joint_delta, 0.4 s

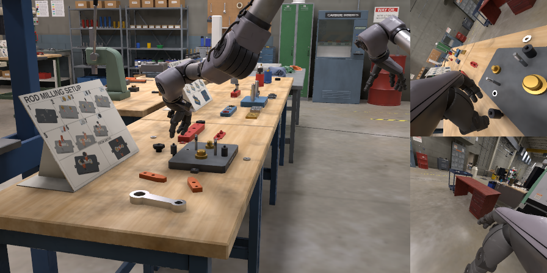R joints -6 2 123 141 96 -95, 419 -300 241, 34 -7 -94, -2 -100 7, 96, tips 15 -12 123, 26 105 124, 5 106 125, -16 106 122, -40 102 103. L joints 9 26 71 53 -49 -72, 516 437 95, 24 21 -95, -69 72 -2, 37, tips 15 -21 124, 23 -73 125, 5 -73 126, -11 -40 66, -27 -37 59. Torso joints 737. Base. Camera -838 726 440, 93 -27 -25, -28 -96 0

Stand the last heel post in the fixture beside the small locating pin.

R500500500501500500500t500500500i500500500m500500500r500500500l500500500 L531495446498504476499t500500500i500500500m500500500r500500500l500500499 B500500500
